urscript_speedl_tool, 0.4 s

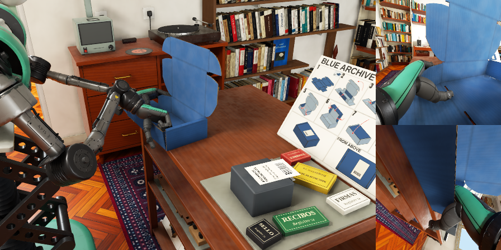R -92 546 938, 31 70 -65, 84 11 52, 44, tips 15 7 124, 15 87 125, 6 43 74, -10 40 66, -22 39 60. L -108 548 1213, 65 57 -50, -76 46 -46, 65, tips 32 -11 124, 21 -92 125, 4 -89 125, -12 -89 121, -28 -86 109. Base. Camera 1298, -1 46 89, 100 2 0

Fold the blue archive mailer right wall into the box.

speedl(in_tool([-0.012, -0.003, 0.005, 0.00, 0.00, 0.00]), a=5) # right
rq_move(139) # right
set_thumb([0.000, 0.000, 0.000]) # right
set_index([0.000, 0.000, 0.000]) # right
set_middle([0.000, 0.000, 0.000]) # right
set_ring([0.000, 0.000, 0.000]) # right
set_little([0.000, 0.000, 0.000]) # right
speedl(in_tool([-0.002, 0.001, -0.001, 0.00, 0.00, 0.00]), a=5) # left
rq_move(67) # left
set_thumb([0.000, 0.000, 0.000]) # left
set_index([0.000, 0.000, 0.000]) # left
set_middle([0.000, -0.003, 0.000]) # left
set_ring([0.000, -0.005, 0.000]) # left
set_little([0.000, -0.006, -0.001]) # left
set_base([0.000, 0.000, 0.000])
